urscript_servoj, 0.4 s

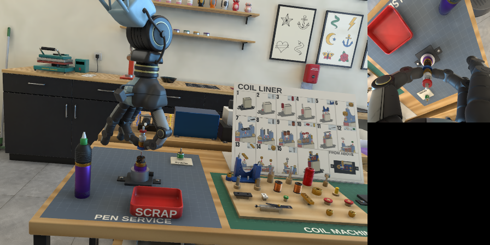R joints 33 50 41 95 -41 51 -100, 771 -60 97, 0 1 -100, -58 82 0, 16, tips 0 -24 158, 30 98 175, 0 16 160, -30 100 175. Torso joints 566. Base. Camera 579 -751 334, 39 89 -22, 92 -38 11
servoj([0.5726, 0.8772, 0.7182, 1.6577, -0.7072, 0.8816, -1.7523])
rq_move(228)
set_thumb([0.000, -0.024, 0.158])
set_index([0.030, 0.098, 0.175])
set_middle([0.000, 0.016, 0.160])
set_ring([-0.030, 0.100, 0.175])
set_torso([0.566])
set_base([0.000, 0.000, 0.0000])

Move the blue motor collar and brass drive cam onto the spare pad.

servoj([0.5317, 0.9071, 0.7122, 1.5973, -0.7048, 0.9073, -1.7475])
rq_move(252)
set_thumb([0.000, -0.014, 0.153])
set_index([0.030, 0.096, 0.175])
set_middle([0.000, 0.003, 0.153])
set_ring([-0.030, 0.098, 0.176])
